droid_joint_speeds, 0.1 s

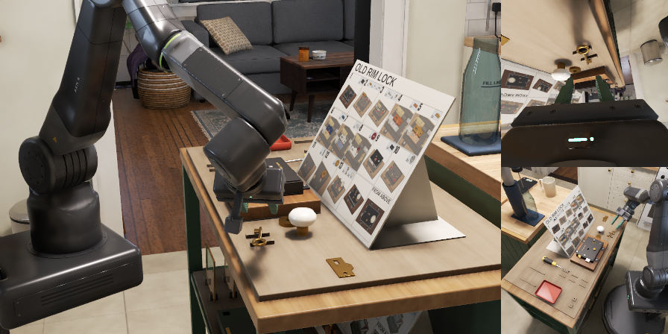R joints 76 39 78 41 89 52, 262 -402 93, 56 48 -67, -66 75 -1, 42. Torso joints 365. Base. Camera -429 -1302 542, 57 76 -31, 80 -61 -2

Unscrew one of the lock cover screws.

[-0.42, -0.68, 0.51, -0.17, -0.72, 0.89, 0.85, -0.001, 0.000, 0.000, 0.00]
